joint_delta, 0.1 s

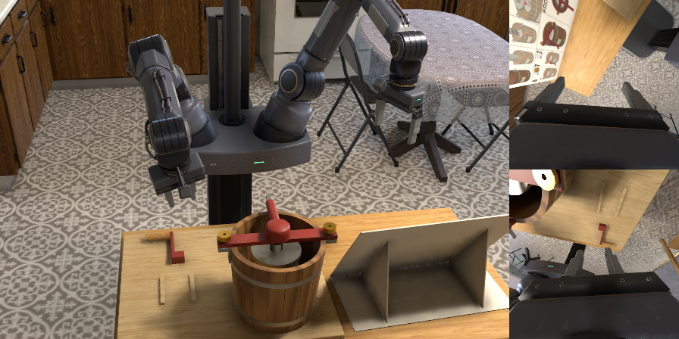R joints -8 55 -6 45 -8 103 -9, 560 -177 285, -37 7 -92, 24 -96 -17, 40. L joints 32 7 19 95 -22 75 -74, 394 379 343, 0 0 -100, -91 -41 0, 110. Torso joints 591. Base. Camera 1669 -175 1045, -84 12 -53, 14 99 2

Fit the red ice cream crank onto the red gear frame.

R529472552573452487235500 L525475478508515498503500 B500500500
